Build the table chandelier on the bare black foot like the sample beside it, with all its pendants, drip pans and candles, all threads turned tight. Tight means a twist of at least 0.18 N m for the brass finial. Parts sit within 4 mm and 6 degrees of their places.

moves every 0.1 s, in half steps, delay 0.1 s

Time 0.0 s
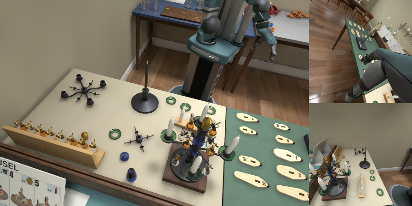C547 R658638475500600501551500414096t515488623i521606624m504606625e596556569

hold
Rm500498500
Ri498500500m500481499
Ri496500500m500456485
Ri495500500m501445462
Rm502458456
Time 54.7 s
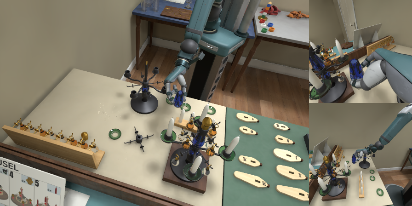C547 R540642387528564429407500464020t516522624i515570625m506545563e573542487

R497500501
R497502498
hold
hold
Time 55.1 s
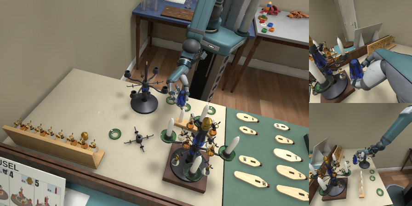C547 R541643387528565429407500463020t516522624i515570625m506545563e574542488

hold
hold
Rt500516496
hold
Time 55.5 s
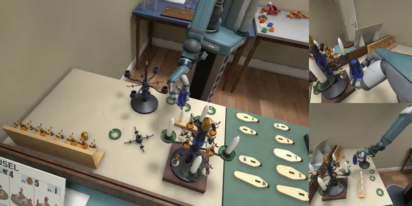C547 R541643387528565429407500463020t516522624i515570625m506545563e574542488

hold
R479486525500506500500 B500500500
R459470550499512497500
R443456571499518497500
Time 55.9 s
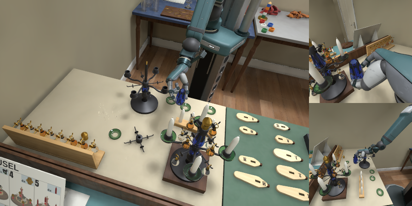C547 R537640392526564428406500467020t515522624i515570625m506545563e574539491

R437454577499518497500
R432450578501520498500
R432448578504520498500
R432444578505518499500
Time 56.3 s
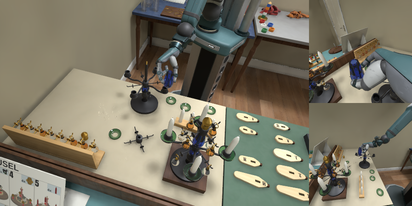C547 R524630408517564425402502480020t515522624i515570625m506545563e575532505

R433442577506518501500
R431444576506518501500
R432452574505518503500
R440470565498516503500
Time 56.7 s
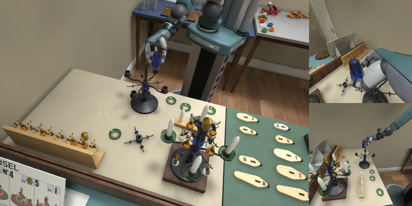C547 R509618425506567426400502494020t515522624i515570625m506545563e579528517

R455490550494516503500
R474500529494510503500
R489500512
hold
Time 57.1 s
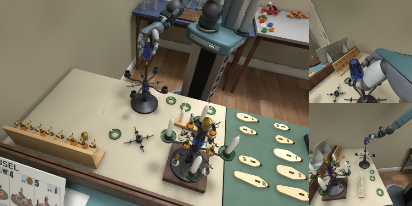C547 R504618430500564423400500500020t515522624i515570625m506545563e579527520

hold
R497504501501498503500
R496512502501498505500
R497520501501498505500
R497526501501498505500
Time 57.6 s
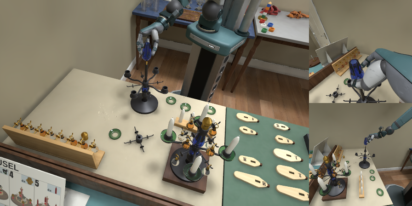C547 R504619430499565424400497499020t515522624i515570625m506545563e577528518

R499532502
R499536502
R500546500
R500556500
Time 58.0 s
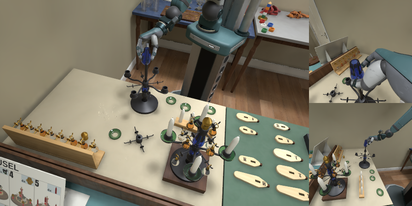C547 R503625430498565424400495498020t517523624i515570625m506545563e573530514

R500580500
R497576498
R496574502t501518496i502488497
R497568501
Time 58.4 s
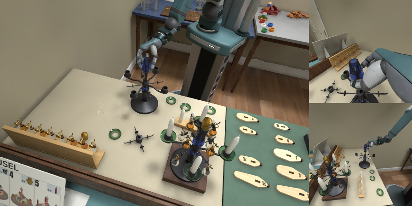C547 R504640430499565424400496498021t516520624i515568625m506545563e564536505

R497554501
R497534501
R497516501
hold
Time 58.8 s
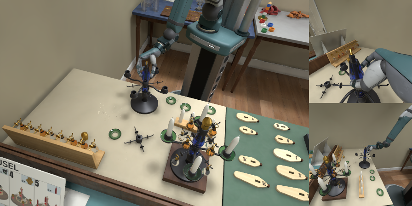C547 R504650430499565424400496498021t517520624i516568625m506545563e559540500

Rt503519496
hold
R500500500
hold
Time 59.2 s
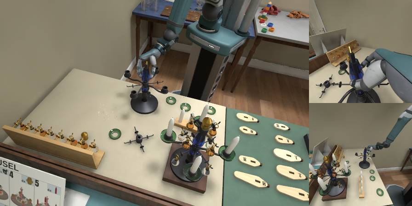C547 R504651431499565424400495498021t517520624i516568625m506545563e559540500

hold
hold
R500500500500500500500
Rt503519496i500489498
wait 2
Rt504518496
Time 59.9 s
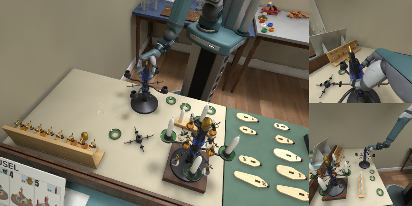C547 R504651431499565424400495498021t517521625i515569625m506545563e559540500

Rt502509499i501495499
Rt500499500i500501500
Rt500498500i500503500
Rt500496500i500504500
Rt499493499i500510500m500499503
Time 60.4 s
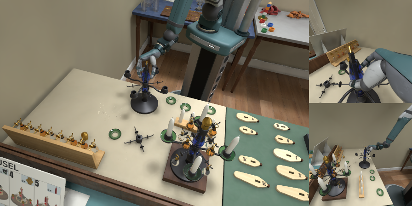C547 R504651431499565424400495498026t517518625i515572625m506545563e559540500

Ri500508500m500499506
Rt498497500
Ri500502500m500500506
Rm500500506
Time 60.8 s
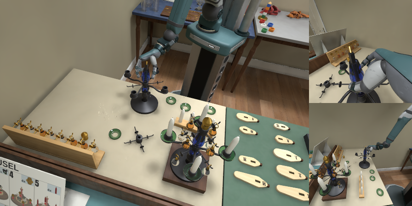C547 R504651431499565424400495498034t516513624i515580625m506544569e559540500

hold
hold
R500496504t500501500i500499500m500500501
R498476524500504500500t500503500i500498500
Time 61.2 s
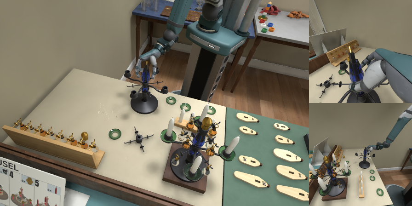C547 R504650431499565424400495498034t515513625i515580625m506544574e559540500

R497450542503506499500t500508499i501493499m500500499
R499422522507500500500t500502500i501498500m500500501
R501404487514492499500t500508499i501492499m500500499
R502404448521484500500t500499500i500501501m500500501
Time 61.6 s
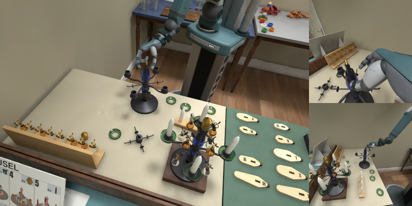C547 R503636434499569428400496498026t515518624i516575625m506544574e569532511

R501418427524478502500
R500444412524474507500
R499472405525470509500
R499500405524470511500
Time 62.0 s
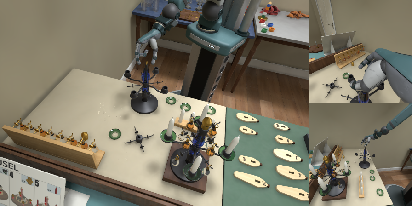C547 R503624418508581442403494478027t515517624i516576626m506544574e572531510

R498520407523470513500
R498540407521470512500
R497556408521470512500
R494572414521472512500
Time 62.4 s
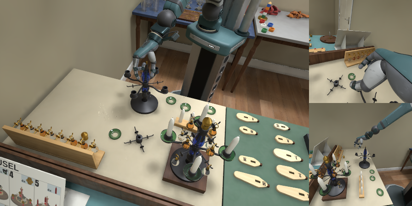C547 R503632399512590458410492457028t515517624i516576626m506544574e565540496

R494584418519474511500
R494594427518476508500
R494598434518476508500
R492602442517478507500
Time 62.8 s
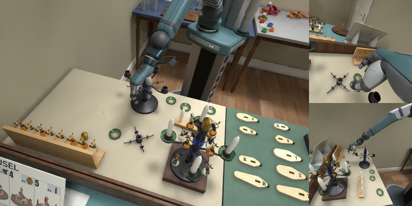C547 R501650384512596475421494440028t515517624i516576626m506544574e557556480

R491604447515480506500
R491606451513482505500
R490600457513484505500
R491582467509488505500
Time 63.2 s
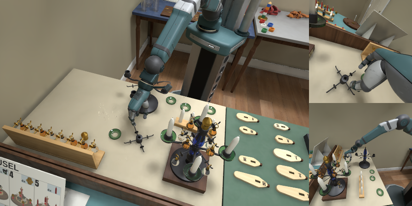C547 R499672374511599488430499429028t515517624i516576626m506544574e552577469

R494560478505492503500
R497532489503496502500
hold
hold
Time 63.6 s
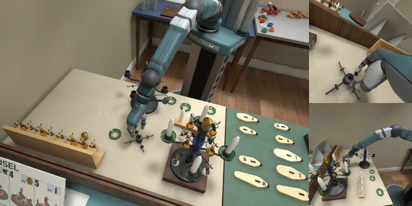C547 R499680371511599491433501426028t515517624i516576626m506544574e551586466

hold
R504516498499498502500
R507534495501494503500
R510546494501494503500
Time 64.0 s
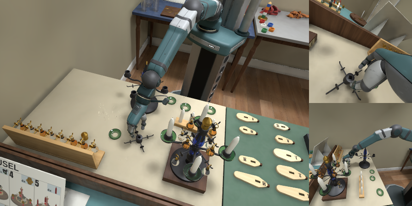C547 R499683371510599492434500425028t515517624i516576626m506544574e551588465

R507546495501496503500
R505536499
R503524499
R501510498
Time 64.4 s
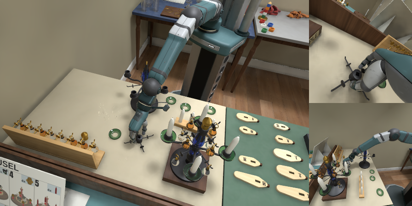C547 R500691370509599492436500424028t515517624i516576626m506544574e551593464

R500504500
hold
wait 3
Rt500505500i500494500
hold
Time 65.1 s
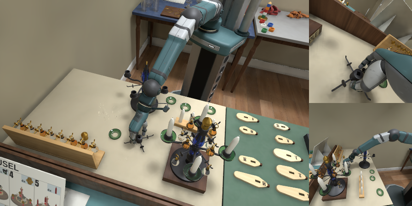C547 R500691370509599492436500424024t515519624i516573626m506544574e551594464

Ri500494500
Rt500504500i500494500
Ri500494500
Rt500504500i500494500
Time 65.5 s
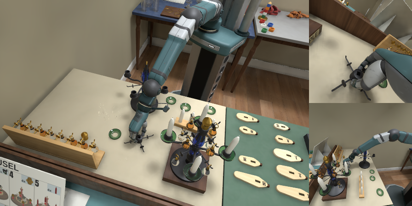C547 R500691370509599492436500424017t515523624i516567626m506544574e551594464

Rt500504500i500499499
Rt500502500i500496499
Rt500506499i500491498m500500498
Rt500511497i501486496m500500497
Rt501512497i502486496m500500497
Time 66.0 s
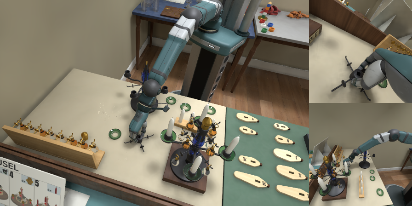C547 R500691370509599492436500424015t515524624i515565625m506544573e551594464

Rt501514497i503485496m500500497
Ri502486496m500500497
Rm500500497
Rm500500497
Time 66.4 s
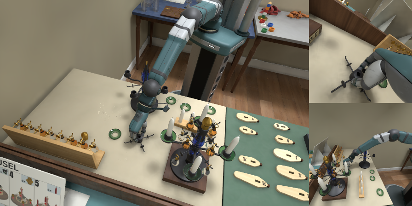C547 R500691370509599492436500424014t515525624i515564625m507544569e551594464

hold
R502496501m500500497
R505474503500500500500
R512446507m500500497
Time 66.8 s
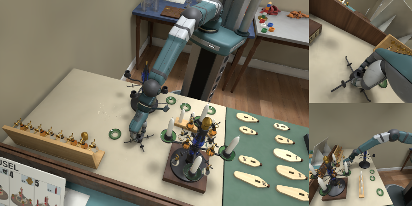C547 R501691371509599492436500424015t515524624i515564625m507544566e551592464

R531426518501498498500
R550420529502498497500
R562416536505498496500m500501498
R566414538505496496500
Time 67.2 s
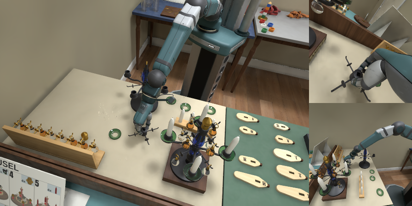C547 R508676375510599493436501423015t515524624i515564625m507544564e556573468

R569412537504494498500
R572412535504492498500
R574410531503490499500
R572414523500486504500
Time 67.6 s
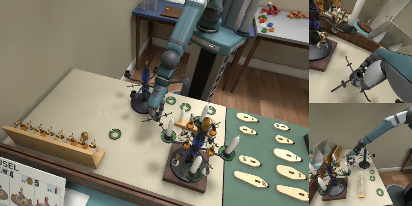C547 R523658382512599495440503420015t515524624i515564625m507545562e565555477

R562428505494480510500
R549442487491478516500
R534456480495490504500
R527464485502504492500
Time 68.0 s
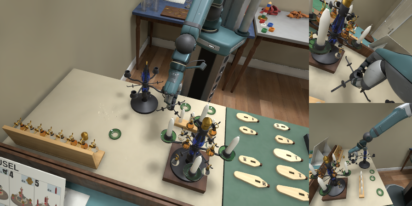C547 R534644382505600492451495413015t515524624i515564625m507545562e572546483

R516476493503508490500
R506490497503504495500
hold
hold
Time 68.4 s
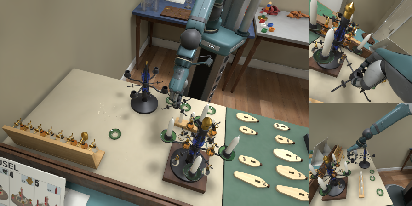C547 R536640381510599494448500415015t515524624i515564625m507545562e572546483

hold
hold
R500498500 B500500496
B500500483
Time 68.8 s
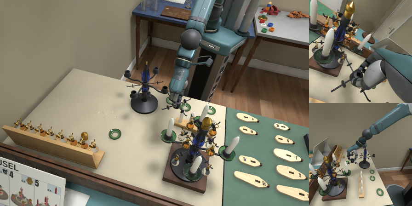C547 R536641381510599494448500415015t515524624i515564625m507545562e572546483

B500500465
R496498502t500514496i502487496 B500500449
R496498502 B500500438
B500500433
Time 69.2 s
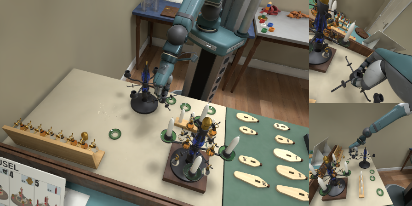C547 R515640392509599492437500422015t515525624i515564625m507545562e564546488

B500500434
B500500441
B500500454
B500500470
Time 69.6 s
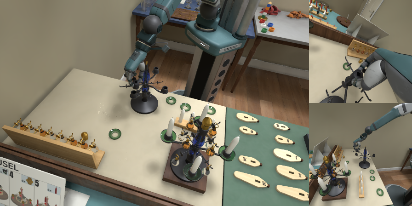C547 R489640409508599491425500434015t514525624i515564625m507545562e555546495

B502500486
R501498498 B510500488
R501500498 B525500477
R496502500 B541499459
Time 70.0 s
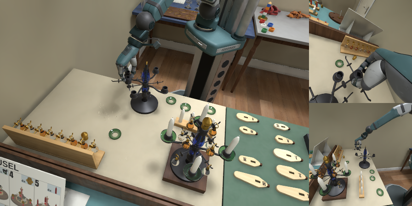C547 R480640413507599490421499438015t514525624i515564625m507545562e548546496

R490504501 B552498447
B556497443
B553497447
B543498456
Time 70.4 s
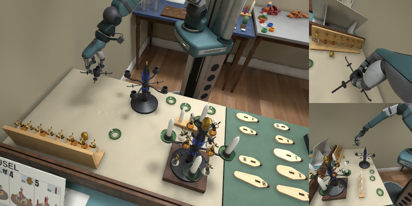C547 R439641426506599490413500451015t514525624i515564625m507545562e521546497

B529499471
B513499487
R507494500
hold
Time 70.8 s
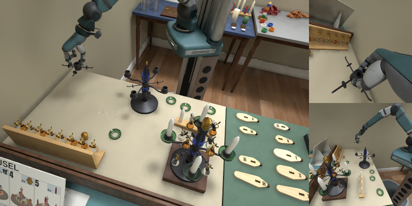C547 R426641432505599489410500456015t514525624i515564625m507545562e511546498

hold
hold
hold
hold
